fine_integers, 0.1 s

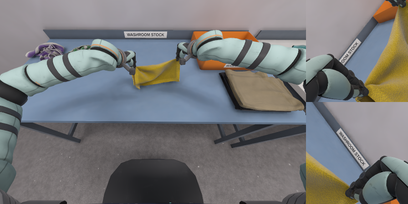R 644 -125 948, 29 9 -95, 91 30 30, 0, tips 10 38 103, 17 34 102, 2 46 106. L 589 92 942, 25 -8 -97, -92 28 -26, 0, tips 10 -38 104, 17 -32 101, 3 -45 107. Base. Head 0 46. Camera 184 0 1274, 52 0 -85, 0 -100 0
64403,-12545,94830,17229,23765,3685,0,1034,3786,10294,1703,3352,10214,201,4635,10614,58856,9235,94152,-17735,23849,-3223,0,967,-3807,10437,1679,-3214,10142,342,-4488,10698,0,0,0,13,7985

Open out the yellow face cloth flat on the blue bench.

64438,-12626,95570,17023,23896,3879,0,1823,7076,8105,1400,1568,8969,431,2990,9759,60297,9934,95192,-17341,23987,-3388,0,1871,-7614,7985,1364,-1442,8878,424,-2725,9697,-1,0,0,8,7984
